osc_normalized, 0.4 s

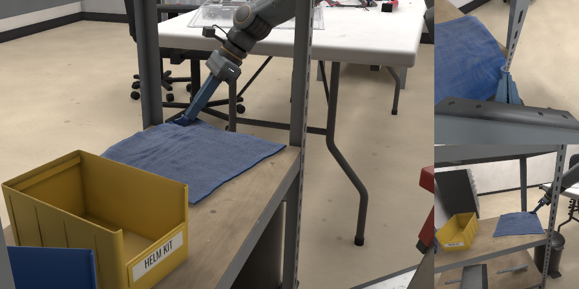R 633 502 590, 11 57 -81, 98 -21 -1, 2. Camera -506 953 1039, 83 -38 -40, -42 -91 -1

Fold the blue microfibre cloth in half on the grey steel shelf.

[-0.014, 0.019, -0.001, 0.000, 0.000, 0.004, 1.00]
